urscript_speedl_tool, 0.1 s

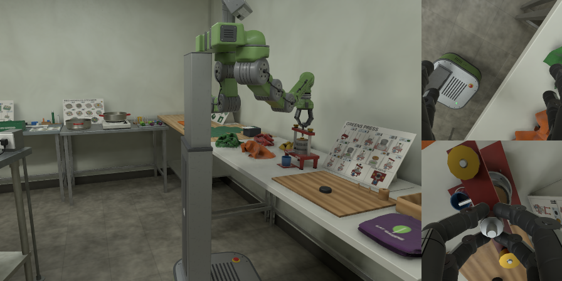R 539 289 1760, 0 100 0, 100 0 -7, 3, tips 19 -10 146, 18 9 146, -18 9 146, -18 -9 146. L -76 329 2075, 0 100 0, 67 0 75, 126, tips 18 74 147, 18 -74 147, -18 -74 147, -18 74 147. Base. Camera 530, 0 22 98, 100 -1 0

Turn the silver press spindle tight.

speedl(in_tool([0.000, 0.000, 0.000, 0.01, 0.00, -2.02]), a=5) # right
rq_move(219) # right
set_thumb([-0.004, -0.014, -0.003]) # right
set_index([0.000, 0.010, -0.007]) # right
set_middle([0.000, 0.017, -0.001]) # right
set_ring([0.000, -0.009, -0.008]) # right
speedl(in_tool([0.002, -0.003, 0.000, 0.00, 0.00, 0.00]), a=5) # left
rq_move(0) # left
set_thumb([0.000, 0.000, 0.000]) # left
set_index([0.000, 0.000, 0.000]) # left
set_middle([0.000, 0.000, 0.000]) # left
set_ring([0.000, 0.000, 0.000]) # left
set_base([0.000, 0.000, 0.00])
